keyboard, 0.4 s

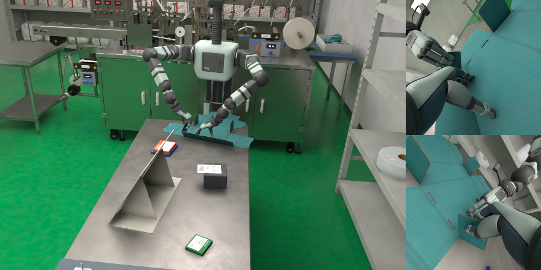R -68 952 2066, 0 100 -1, 98 0 -21, 0, tips 13 33 104, 16 44 105, 4 42 104, -10 41 101. L 46 1001 2035, -3 100 1, 96 3 -28, 79, tips 16 8 104, 18 -83 106, 5 -84 105, -11 -84 102. Base. Camera 1814, 1 44 90, 100 -3 0

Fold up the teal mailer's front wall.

R> d1 f6 w6 L> f1 x43 thumb 1 -31 0 index 0 16 2 middle 0 8 0
